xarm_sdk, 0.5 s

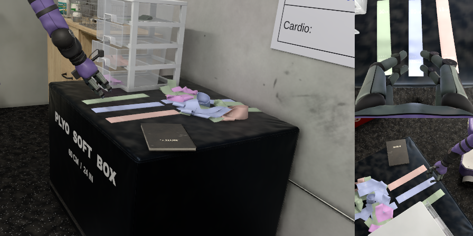R 337 521 677, 42 44 -79, 72 -70 0, 28, tips 18 -22 146, 18 22 147, -18 22 147, -18 -22 147. Camera 838 -770 1068, -15 93 -33, 98 19 10
arm.set_servo_cartesian([337.3, 521.2, 677.1, -179.9, -37.7, 45.8])
arm.set_gripper_position(186)
arm.move_thumb(18.4, -21.9, 146.4)
arm.move_index(18.4, 21.6, 146.8)
arm.move_middle(-18.4, 21.6, 146.8)
arm.move_ring(-18.4, -21.6, 146.8)

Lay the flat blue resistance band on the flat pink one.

arm.set_servo_cartesian([342.8, 520.0, 653.3, -179.9, -37.6, 45.2])
arm.set_gripper_position(189)
arm.move_thumb(18.4, -21.9, 146.5)
arm.move_index(18.4, 22.0, 146.9)
arm.move_middle(-18.4, 22.0, 146.9)
arm.move_ring(-18.4, -22.0, 146.9)
